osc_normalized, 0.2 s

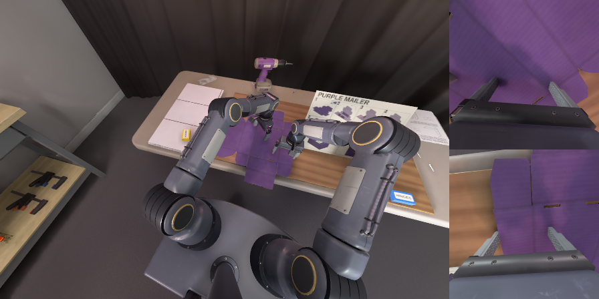R 554 -101 26, -1 3 -100, -11 99 3, 101. L 654 58 27, 0 0 -100, 69 72 0, 110. Base. Camera 35 26 762, 48 21 -85, 39 -92 0

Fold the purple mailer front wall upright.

[-0.002, 0.010, 0.036, 0.000, 0.000, 0.000, -0.82, 0.000, 0.000, 0.000, 0.000, 0.000, 0.000, -1.00, 0.000, 0.000, 0.000]
